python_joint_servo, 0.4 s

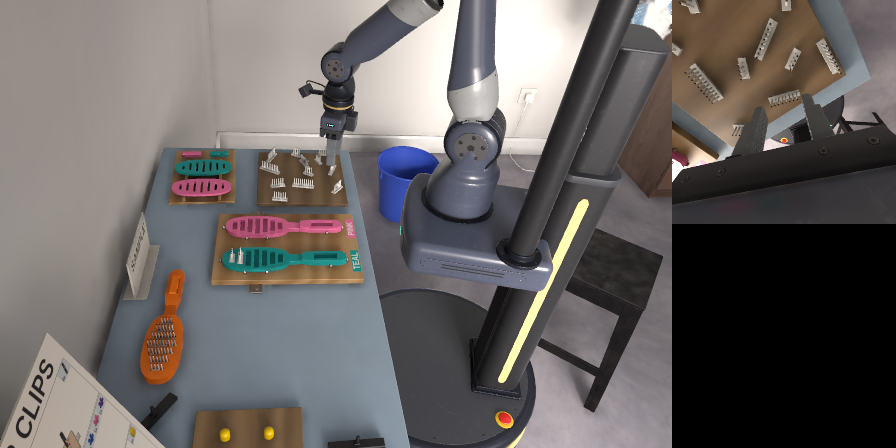R joints 11 19 117 0 44 -5, 354 -58 53, -1 0 -100, -10 -99 0, 43. Torso joints 432. Base. Camera 237 1003 717, 7 -77 -63, -99 -15 8
arm.servo_j([0.194, 0.333, 2.047, -0.002, 0.766, -0.093])
arm.gripper.move(0.043)
torso.move(0.432)
base.move(0.000, 0.000, 0.000)

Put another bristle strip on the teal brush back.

arm.servo_j([0.193, 0.349, 2.052, -0.006, 0.745, -0.089])
